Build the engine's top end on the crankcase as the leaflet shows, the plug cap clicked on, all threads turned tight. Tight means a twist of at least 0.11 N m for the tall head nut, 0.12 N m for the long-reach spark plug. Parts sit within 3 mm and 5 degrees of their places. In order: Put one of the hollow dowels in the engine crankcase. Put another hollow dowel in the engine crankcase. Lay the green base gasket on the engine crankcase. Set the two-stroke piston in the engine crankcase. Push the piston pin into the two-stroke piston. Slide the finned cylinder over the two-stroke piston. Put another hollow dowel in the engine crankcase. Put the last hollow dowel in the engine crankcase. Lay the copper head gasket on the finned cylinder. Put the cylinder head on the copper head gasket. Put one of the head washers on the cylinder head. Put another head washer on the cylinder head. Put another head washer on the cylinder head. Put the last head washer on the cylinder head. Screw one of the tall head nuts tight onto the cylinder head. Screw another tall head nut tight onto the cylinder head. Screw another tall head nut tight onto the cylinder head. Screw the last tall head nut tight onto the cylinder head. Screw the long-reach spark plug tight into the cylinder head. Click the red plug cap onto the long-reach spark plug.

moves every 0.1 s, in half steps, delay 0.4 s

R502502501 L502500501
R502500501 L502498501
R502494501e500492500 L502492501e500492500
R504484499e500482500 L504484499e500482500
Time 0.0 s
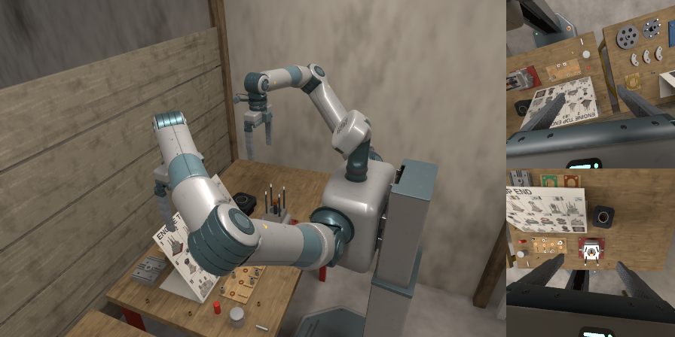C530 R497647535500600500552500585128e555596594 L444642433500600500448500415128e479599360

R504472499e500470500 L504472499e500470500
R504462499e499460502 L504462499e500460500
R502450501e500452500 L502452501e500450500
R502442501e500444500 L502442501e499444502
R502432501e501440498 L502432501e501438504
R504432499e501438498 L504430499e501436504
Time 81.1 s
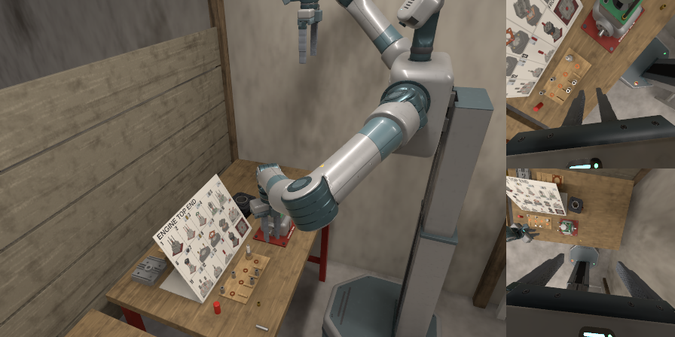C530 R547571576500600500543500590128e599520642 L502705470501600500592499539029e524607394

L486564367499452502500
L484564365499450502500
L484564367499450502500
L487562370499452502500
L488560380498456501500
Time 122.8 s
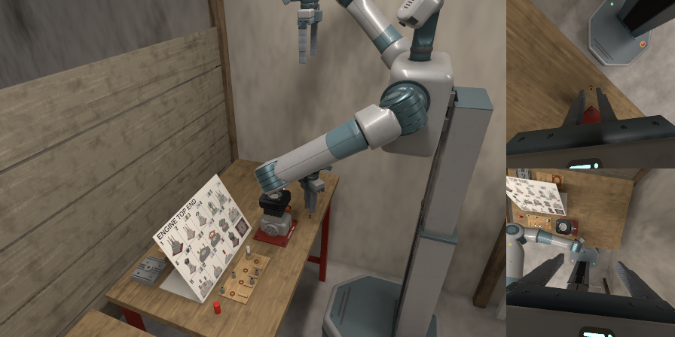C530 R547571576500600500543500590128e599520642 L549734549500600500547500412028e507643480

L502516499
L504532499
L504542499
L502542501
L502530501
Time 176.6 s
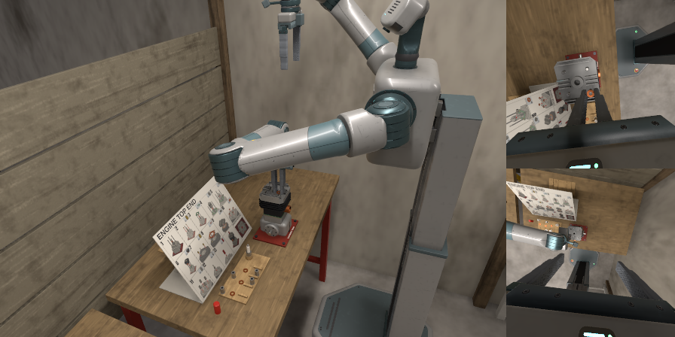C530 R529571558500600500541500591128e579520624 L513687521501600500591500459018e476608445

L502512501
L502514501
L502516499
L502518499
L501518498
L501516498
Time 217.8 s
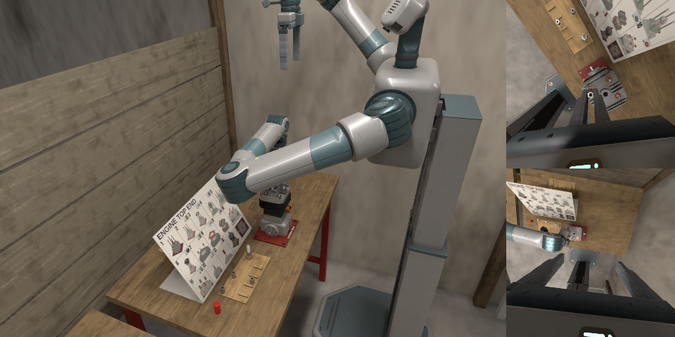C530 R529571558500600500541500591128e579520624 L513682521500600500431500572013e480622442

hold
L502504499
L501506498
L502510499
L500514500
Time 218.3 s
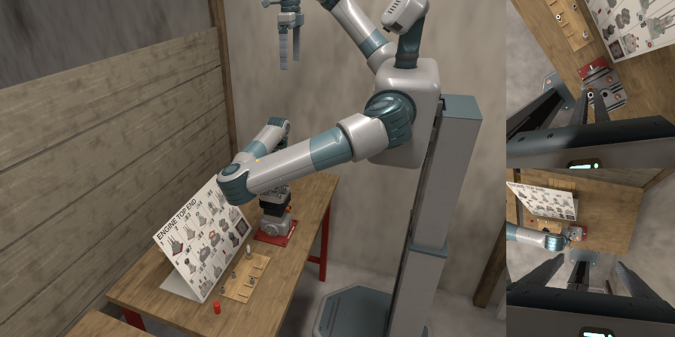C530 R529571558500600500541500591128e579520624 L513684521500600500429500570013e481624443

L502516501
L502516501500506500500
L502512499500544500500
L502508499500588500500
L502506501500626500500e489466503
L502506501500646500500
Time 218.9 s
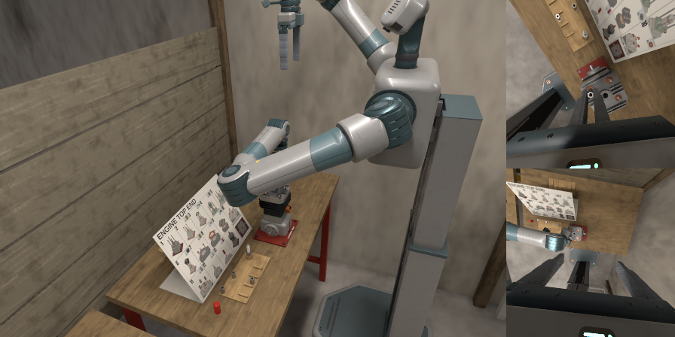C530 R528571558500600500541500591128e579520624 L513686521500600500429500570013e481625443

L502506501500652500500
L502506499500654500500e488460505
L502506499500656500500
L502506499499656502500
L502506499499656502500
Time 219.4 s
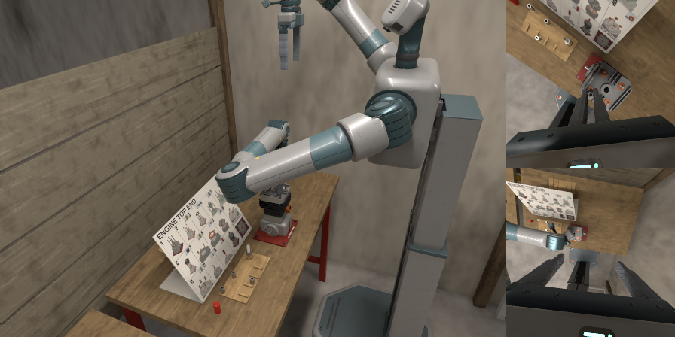C530 R529571558500600500541500591128e578520624 L513687521500600500475500597013e480622443

L502506499499656502500e492462512
L502506499498656499500
L502506501498656499500
L502506499498656499500
L502506499500656500500e493462509
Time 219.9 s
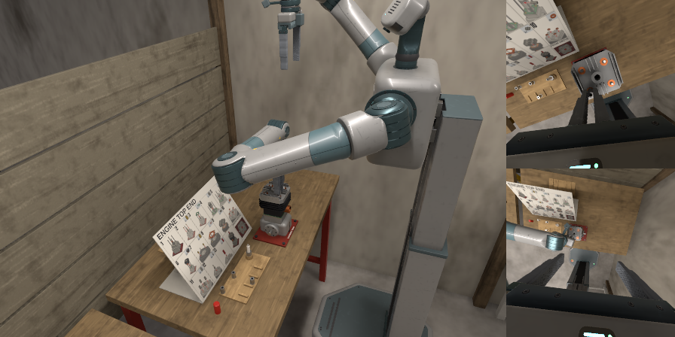C530 R529571558500600500541500591128e579520624 L513687521500600500569500572013e478614444

L502506499500656500500
L502506499499656502500
L502506501499656502500
L502506501499656502500e496466515
L502506501499658502500
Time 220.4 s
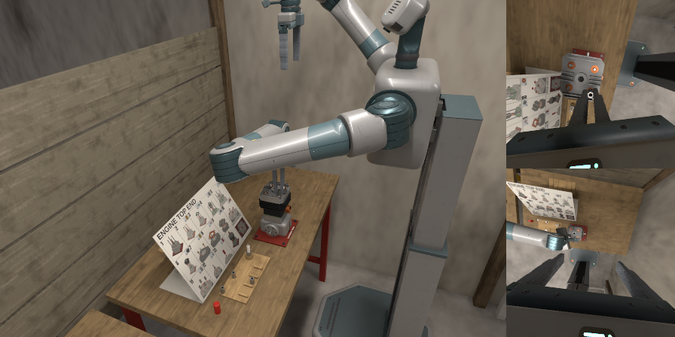C530 R529571558500600500541500591128e579520624 L513687521500600500598500479013e476607446

L502506501499658502500
L502506501499656502500
L502506499498656501500e497464518
L502506499498656501500
L502506499498656499500
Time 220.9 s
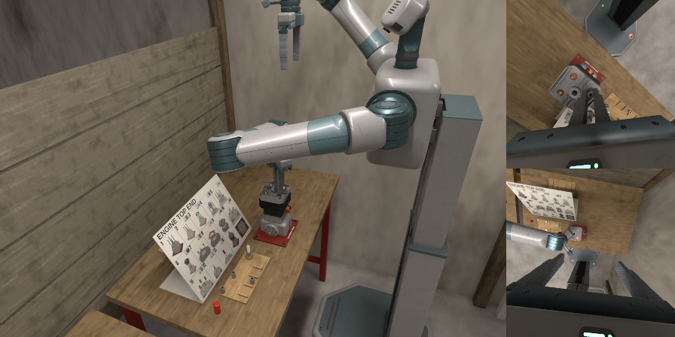C530 R529571558500600500541500591128e579520624 L513687521500600500533500406013e475600448

L502506499500656500500e500468515
L502506499500656500500
L502506499500656500500
L502506499499650502500e501468519
L502506499499612502500
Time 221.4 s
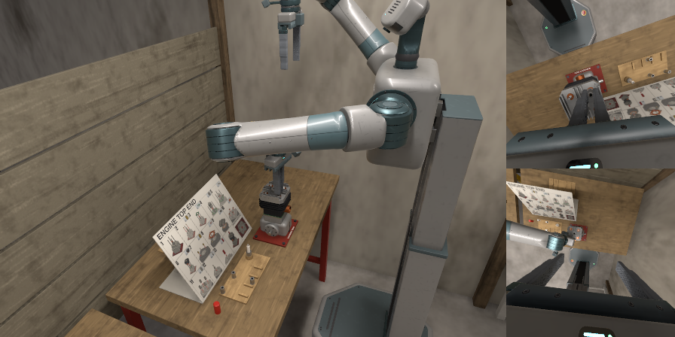C530 R529571558500600500541500591128e579520624 L513687521500600500436500423013e475594450

L502506499499566502510
hold
hold
L502502501500504500500
hold
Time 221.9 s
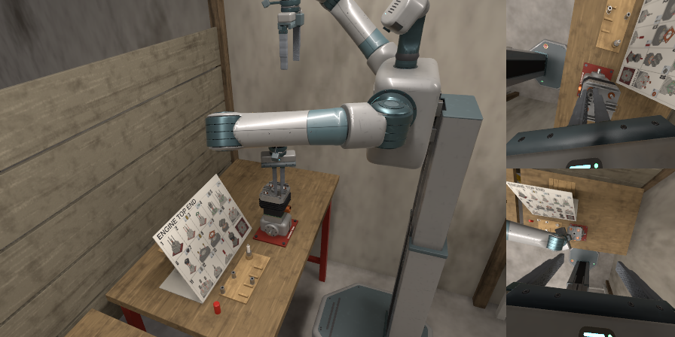C530 R529571558500600500541500591128e579520624 L513687521500600500400500510013e475587453

hold
hold
hold
L501502498500456500500
L501500498500410500500
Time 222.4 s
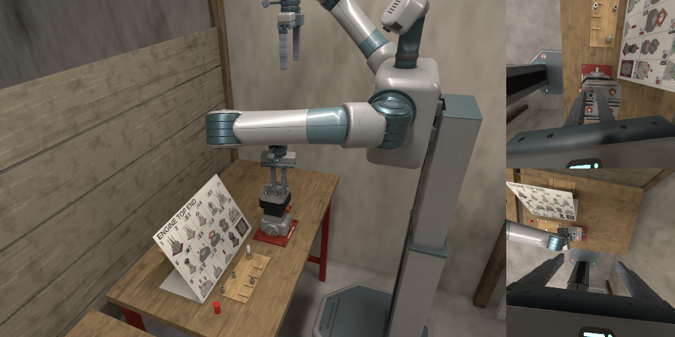C530 R529571558500600500541500591128e579520624 L513687521500600500403500522023e475587453

L502500499500372500500e499528487
L502500501500356500500
L502502499500350500500
L502502499500348500500e500532485
L502502499500346500500
L502500499502346501500
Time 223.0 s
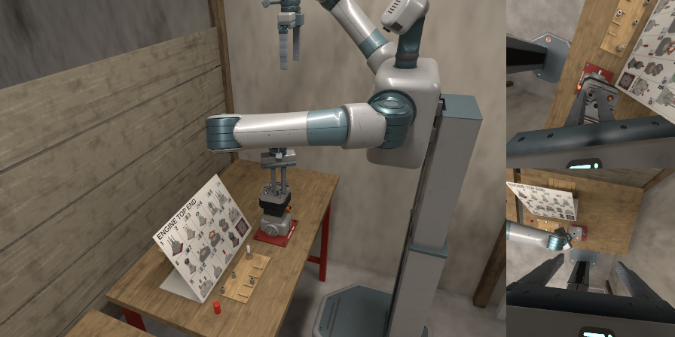C530 R528571558500600500541500591128e579520624 L513687521500600500402500479023e475589452

L502500501502346501500e502532486
L502500499502346501500
L500500500500346500500
L502502499500346500500e503536488
L500502500500346500500
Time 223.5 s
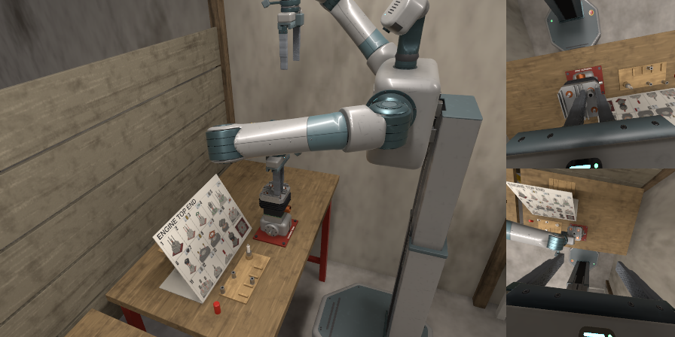C530 R528571558500600500541500591128e579520624 L513687521500600500466500406023e475596450

L502502499502348501500e505530491
L502500499502348501500
L502500499502348501500
L502500499500346500500
L502502501500346500500e506536493
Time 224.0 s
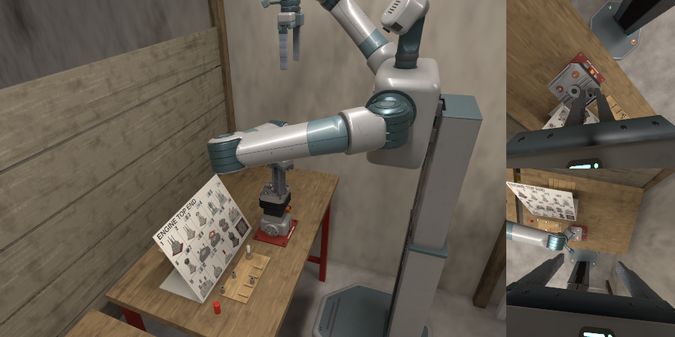C530 R528571558500600500541500591128e579520624 L513687521500600500562500422023e476602447

L502502501500346500500
L502502501500346500500
L502500501502346501500e508534492
L502500499502346501500
L502500499502346501500
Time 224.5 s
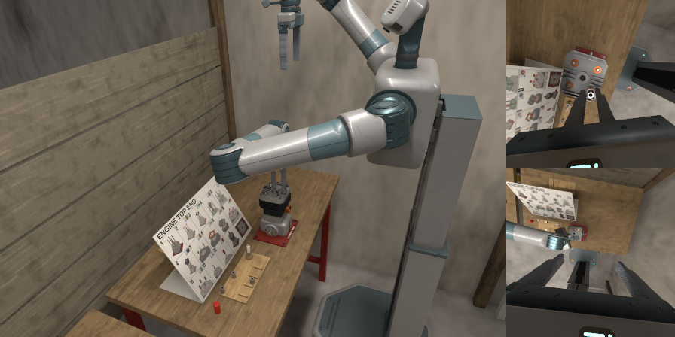C530 R528571558500600500541500591128e579520624 L513687521500600500599500511023e477609446

L502502499500346500500e510536494
L502502499500348500500
L501502498500354500500
L502500501500392500500
hold
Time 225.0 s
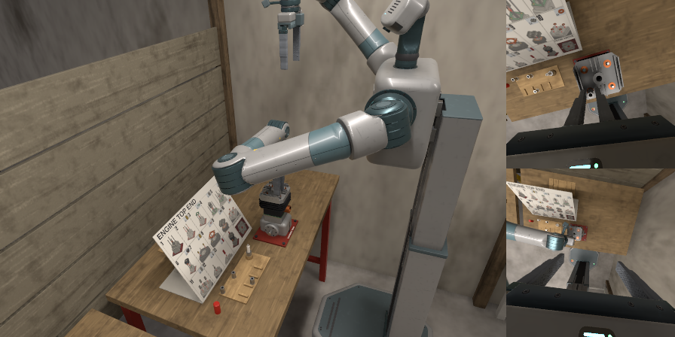C530 R529571558500600500541500591128e579520624 L513687521500600500542500591023e478616444

L502500501500472500500
hold
hold
L502502499500500500477
hold
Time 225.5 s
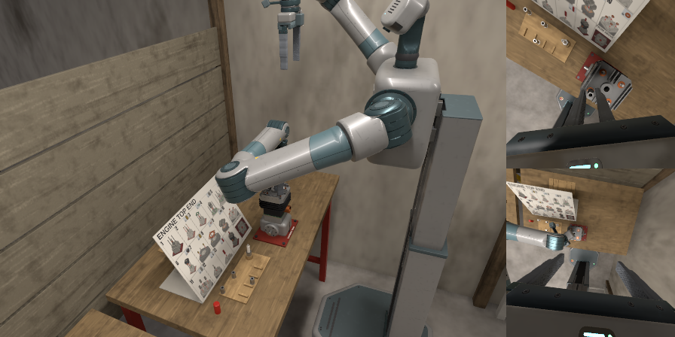C530 R528571558500600500541500591128e579520624 L513687521500600500469500595023e480622443

hold
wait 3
L502502501500544500500
L502502501499590502500e490472506
L502502501499628502500
L502502501500644500500
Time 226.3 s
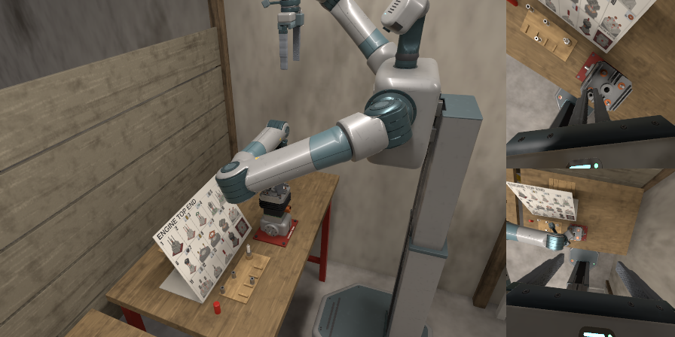C530 R528571558500600500541500591128e579520624 L513687521500600500466500594013e480622443

L502502501500650500500
L502502501500652500500e490462506
L502502501500654500500
L502502501500654500500
L502502501500654500500e490460506
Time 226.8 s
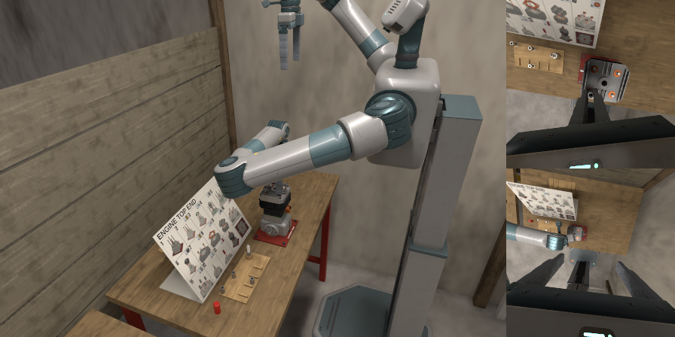C530 R528571558500600500541500591128e579520624 L513687521500600500520500598013e479618444

L502502501499654502500
L502502501499654502500
L502502501499654502500
L502502501500652500500e493462509
L502502501500652500500
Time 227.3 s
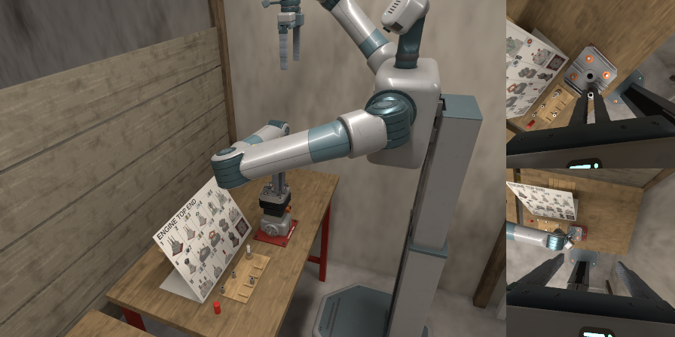C530 R528571558500600500541500591128e579520624 L513687521500600500594500535013e477611445

L502502501500654500500
L502502501499654502500
L502502499500654500500e497466512
L502502499500654500500
L502502499499654502500
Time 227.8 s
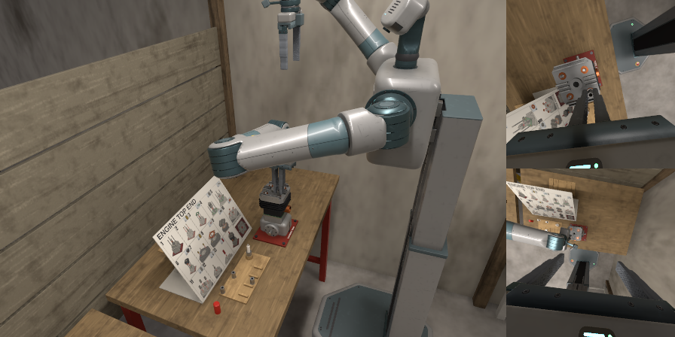C530 R528571558500600500541500591128e579520624 L513687521500600500579500439013e476604447

L502502499499654502500e497464512
L502502499499654502500
L502502499499654502500
L502502499499652502500
L502502499499652502500e498466516
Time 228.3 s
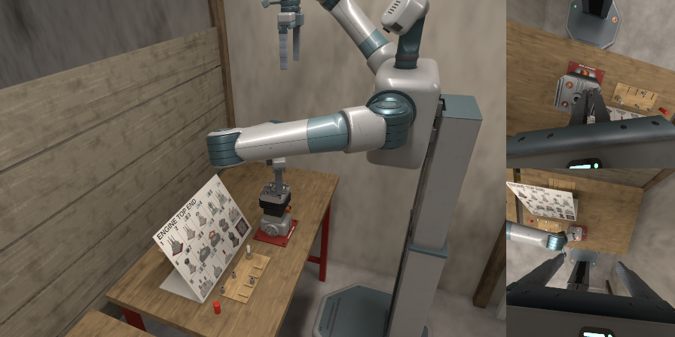C530 R528571558500600500541500591128e579520624 L513687521500600500490500401013e475598449

L502502499498654501500
L502502499498646501500
L502502499500608500500
L502502499500564500510
hold
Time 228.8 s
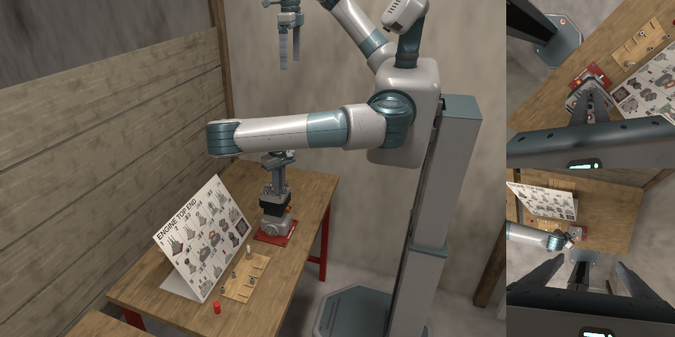C530 R528571558500600500541500591128e579520624 L513687521500600500410500456013e475591451

hold
L500500500
hold
hold
hold
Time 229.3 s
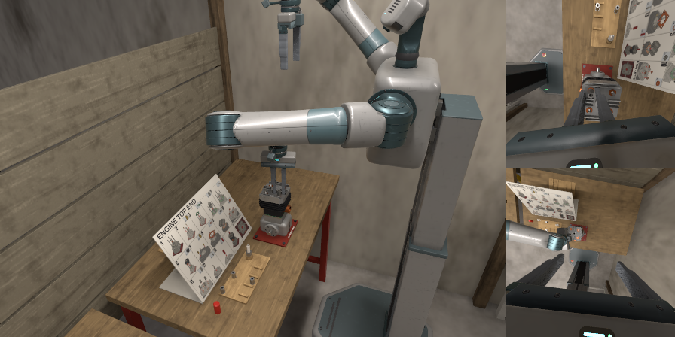C530 R528571558500600500541500591128e579520624 L513687521500600500402500521023e475587453

L502500501500456500500
L502500501500410500500e500516494
L502502501500372500500
L502502499500356500500
L502502499500350500500e500534485
L502502499500348500500
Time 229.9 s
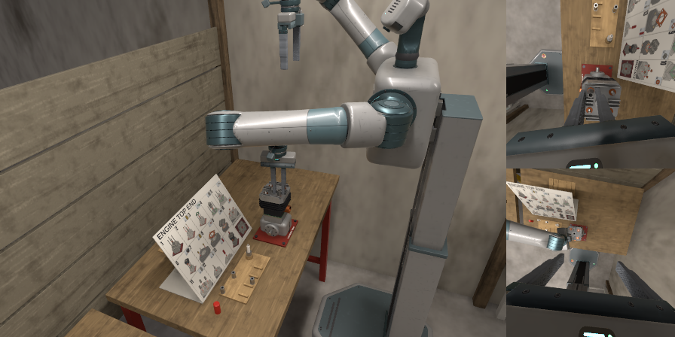C530 R528571558500600500541500591128e579520624 L513687521500600500402500519023e475587453

L502502499500346500500e501528490
L502502499500346500500
L502500501500346500500
L502500499502346501500
L501500498502346501500e504532487
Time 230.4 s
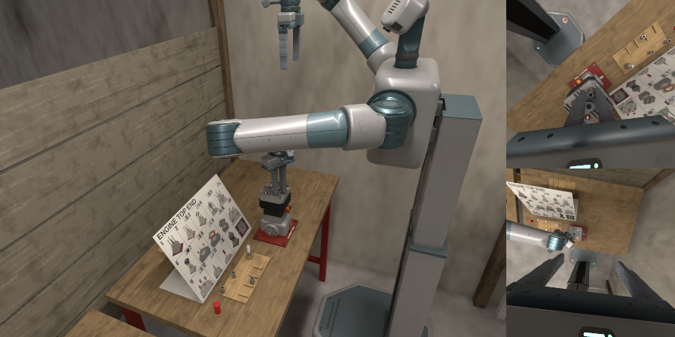C530 R528571558500600500541500591128e579520624 L513687521500600500424500435023e475593451

L502502499502346501500
L500502500500348500500
L502502501500348500500
L502502501500346500500e505536491
L502502499502346501500
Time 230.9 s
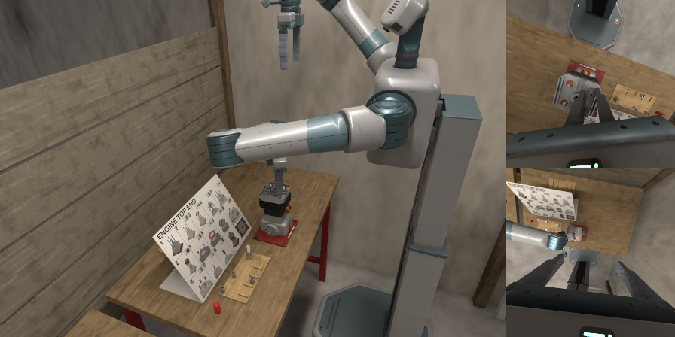C530 R528571558500600500541500591128e579520624 L513687521500600500516500401023e475599448

L502502499502346501500
L502500499500346500500e507534491
L502500501500346500500
L502502501500346500500
L502502501500348500500e508534494
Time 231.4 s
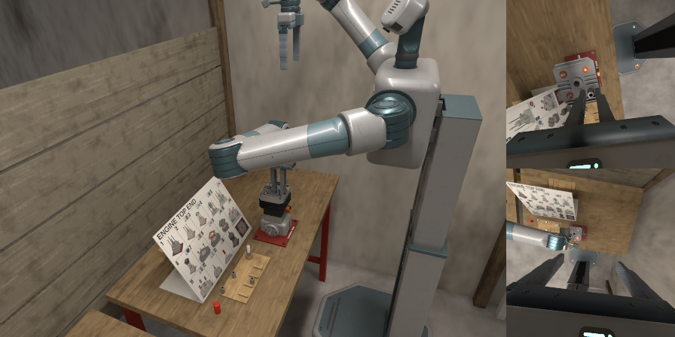C530 R528571558500600500541500591128e579520624 L513687521500600500592500462023e476606446

L502502499500348500500
L502500499500348500500
L502500499500346500500
L502502499500346500500e510536494
L501502498499354502500
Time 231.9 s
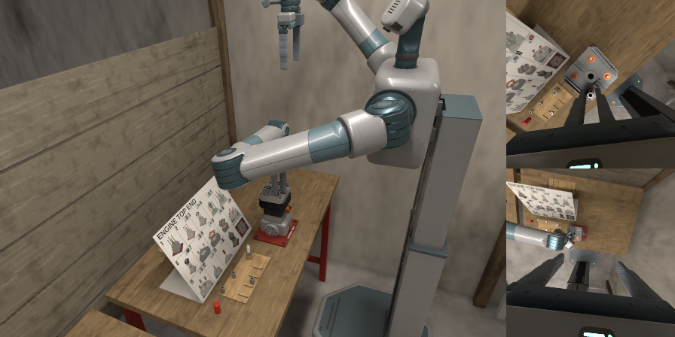C530 R528571558500600500541500591128e579520624 L513687521500600500581500558023e478613445

L502502499499392502500
L502500501499436502500
hold
hold
hold
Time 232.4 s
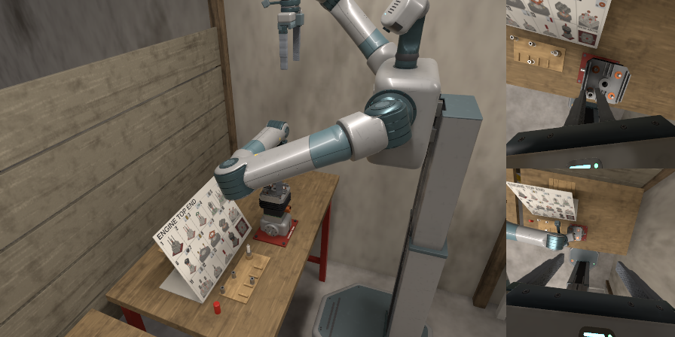C530 R528571558500600500541500591128e579520624 L513687521501600500494500600023e480620443

L501502498500498500477
hold
hold
hold
hold
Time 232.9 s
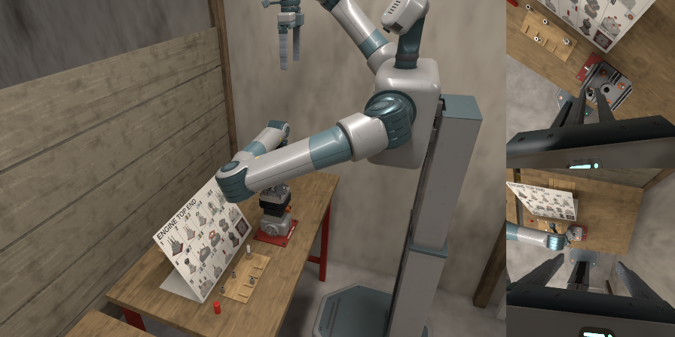C530 R528571558500600500541500591128e579520624 L513687521500600500467500594023e480622444

hold
L502502501500546500500
L502502501500592500500
L502502501500630500500e489464503
L502502501500644500500
L502502501500650500500
L502502501500652500500
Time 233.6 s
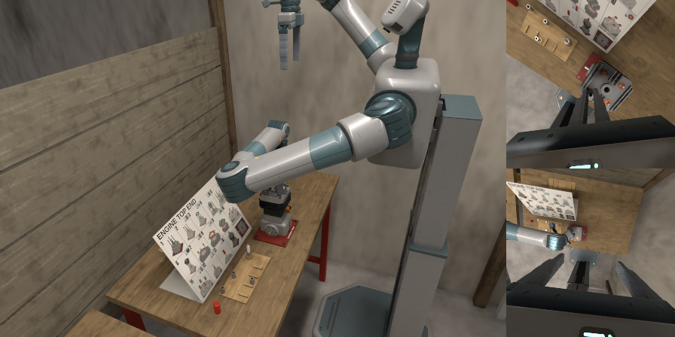C530 R529571558500600500541500591128e579520624 L513687521500600500469500595013e480622443

L502502501500654500500e490460506
L502502501500654500500
L502502501500654500500
L502502501500654500500
L502502501500654500500e493462510
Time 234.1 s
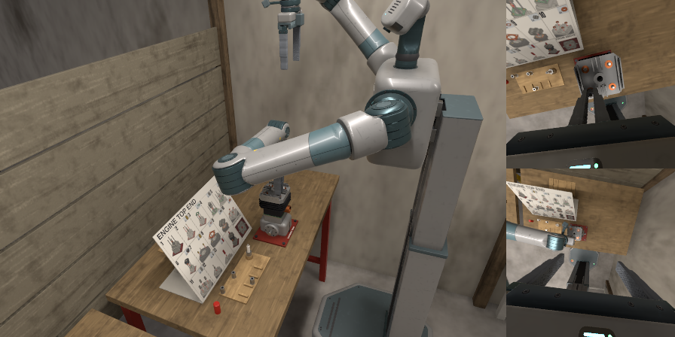C530 R529571558500600500541500591128e578520624 L513687521500600500556500583013e478616444

L502502501499654502500
L502502501499654502500
L502502501499654502500
L502502501499654502500e494462513
L502502501499654502500
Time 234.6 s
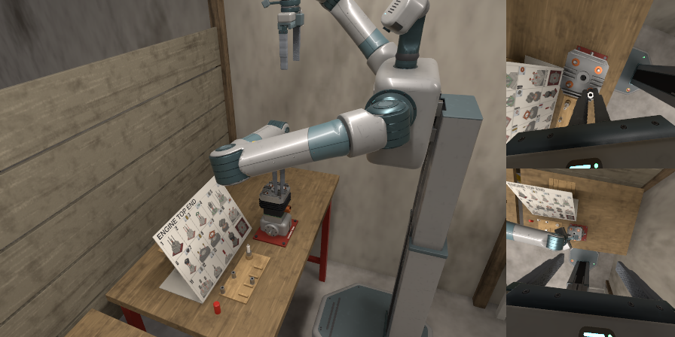C530 R528571558500600500541500591128e578520624 L513687521500600500600500495013e477609445

L502502501499654502500
L502502501499654502500
L502502499500654500500e497462512
L502502499500654500500
L502502499499654502500
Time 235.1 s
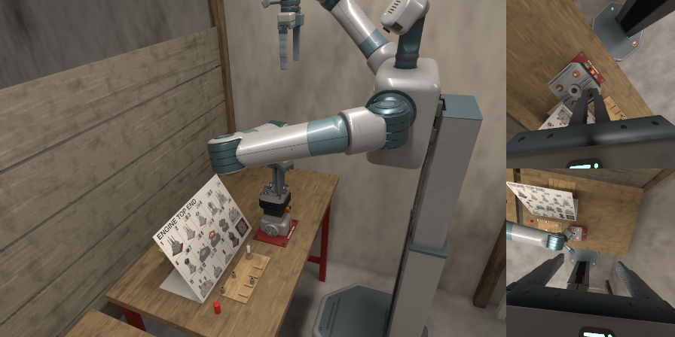C530 R528571558500600500541500591128e579520624 L513687521500600500548500412013e475601447

L502502499499654502500
L502502499499654502500
L502502499499654502500e499462516
L502502499499654502500
L502502499499646502500
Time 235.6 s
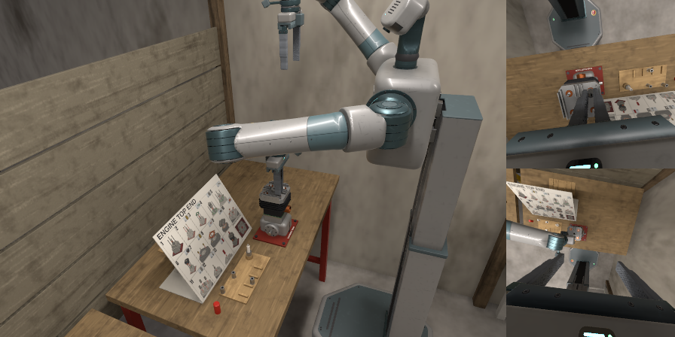C530 R529571558500600500541500591128e579520624 L513687521500600500451500413013e475595450

L502502499498608499500
L502502499498564499510
hold
hold
hold
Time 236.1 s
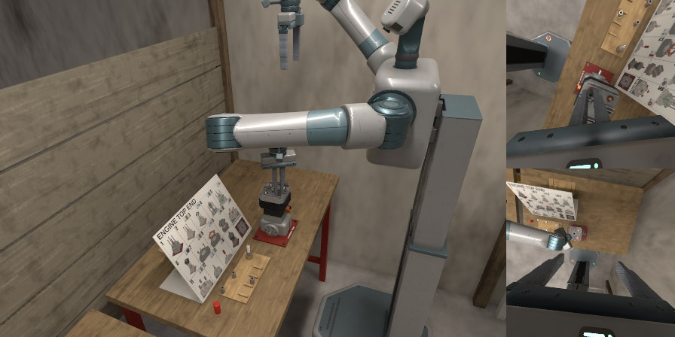C530 R529571558500600500541500591128e579520624 L513688521500600501400500496013e475588452

hold
hold
L500500500502454501500
L500500500502410501500
L502502499500372500500e499526487
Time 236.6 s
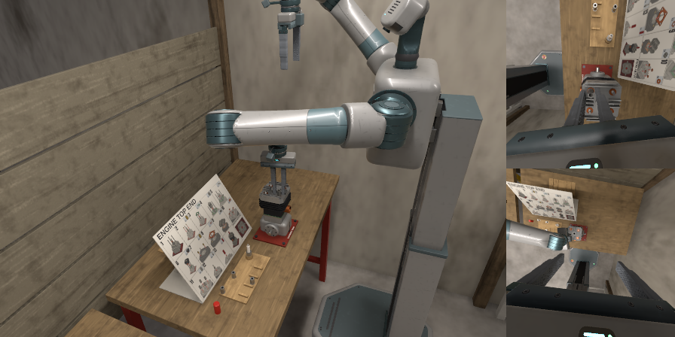C530 R528571558500600500541500591128e579520624 L513688521500600500403500524023e475587453

L502500499500356500500
L502502499500350500500
L502502501500346500500
L502502501500346500500e501536488
L502502499500346500500
L502500499500346500500
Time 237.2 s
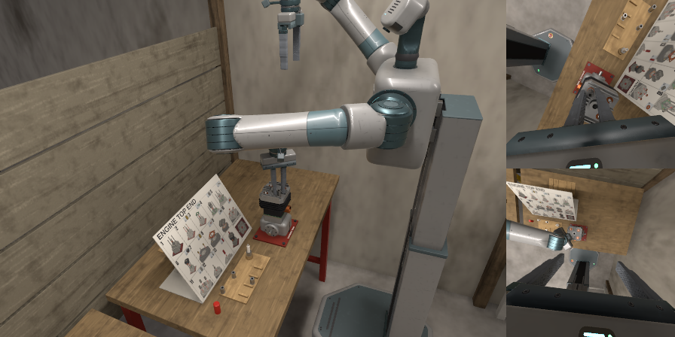C530 R528571558500600500541500591128e579520624 L513688521500600500405500470023e475590452

L502500499500346500500e503534488
L500500500500346500500
L502502499500346500500e503532488
L501502498502346501500
L502502499502346501500
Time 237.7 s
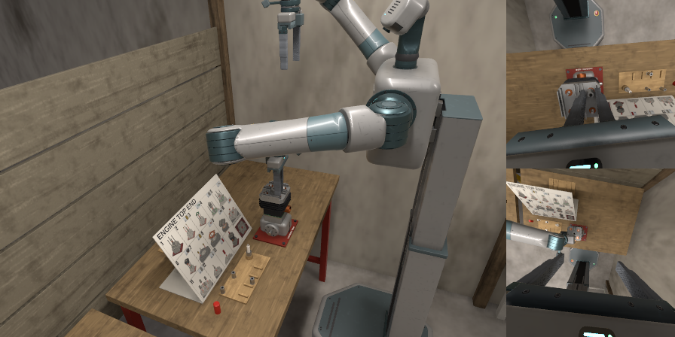C530 R528571558500600500541500591128e579520624 L513688521500600500475500403023e475597449

L502500501499346502500e504534493
L502502501500346500500
L502502501500346500500
L502502499500346500500e507532491
L502500499500348500500
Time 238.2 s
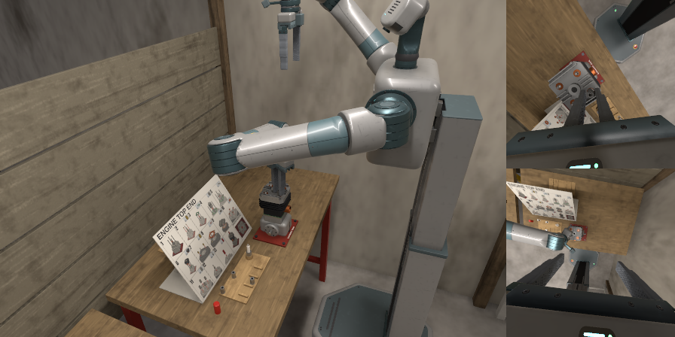C530 R528571558500600500541500591128e579520624 L513688521500600500569500428023e476604447

L502500499500348500500
L502502501501346502500
L502502501499346502500e507536496
L502502499500346500500
L502500499500346500500
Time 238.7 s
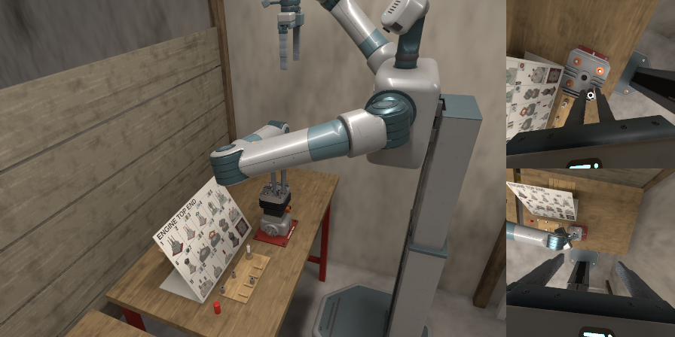C530 R528571558500600500541500591128e579520624 L513688521501600500598500521023e477610445

L502502499502346501500
L502502499500354500500e510534494
L502502501500392500500
L500500500500436500500
hold
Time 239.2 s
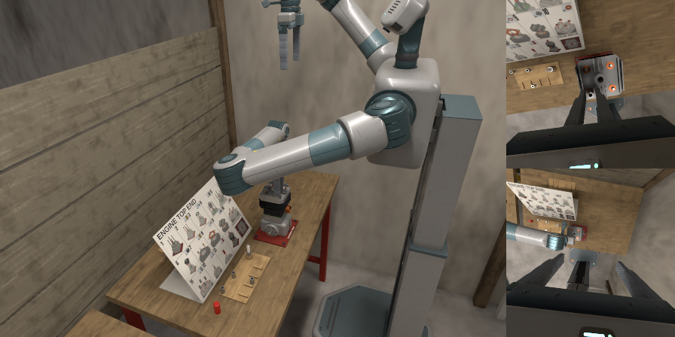C530 R528571558500600500541500591128e579520624 L513688521500600500533500594023e479618444

hold
hold
L502502499499500502477
hold
hold
